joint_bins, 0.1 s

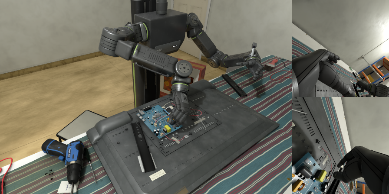R joints 110 47 -122 99 -130 77 -127, 594 -340 117, -5 -58 -81, 100 -9 0, 6, tips 12 26 105, 13 52 105, 5 37 62, -9 33 55, -18 33 50. L joints 31 26 -14 96 97 -47 44, 581 92 212, -9 -99 9, -99 10 5, 81, tips 13 10 103, 18 -89 104, 3 -89 105, -11 -90 102, -24 -88 86. Torso joints 623. Camera 964 -694 604, -68 43 -59, 54 84 -1

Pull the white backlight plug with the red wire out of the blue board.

127 131 126 129 125 126 129 20 128 128 128 128 128 128 128 128 128 128 128 128 128 128 128 128 128 128 128 128 128 128 255 128 128 128 128 128 128 128 128 128 128 128 128 128 128 128 128
